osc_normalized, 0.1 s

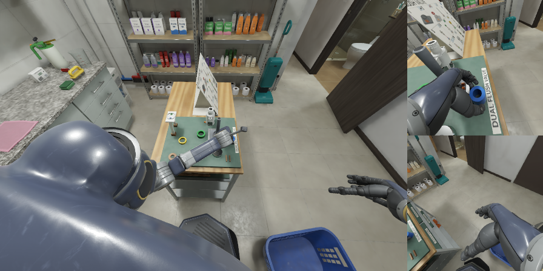R 436 -262 301, 17 57 -80, 79 -57 -23, 96, tips 15 -12 123, 21 106 124, 4 106 125, -13 107 122, -28 104 102. L 592 148 55, 30 -32 -90, -73 -69 0, 51, tips 15 -13 124, 24 -80 126, 6 -78 125, -10 -40 66, -21 -39 59. Head 32 53. Camera 102 32 726, 50 32 -80, 53 -85 -1

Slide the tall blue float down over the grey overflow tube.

[0.000, 0.000, 0.000, 0.000, 0.000, 0.000, -1.00, 0.000, 0.000, 0.000, 0.000, 0.000, 0.000, 0.000, 0.000, 0.000, 0.000, 0.000, 0.000, 0.000, 0.000, 0.000, 0.004, 0.000, -0.009, 0.000, 0.000, 0.000, 0.11, 0.000, -0.007, 0.000, 0.000, 0.009, 0.000, 0.000, 0.009, 0.000, 0.000, 0.000, 0.000, 0.000, 0.000, 0.000, 0.000, 0.000]
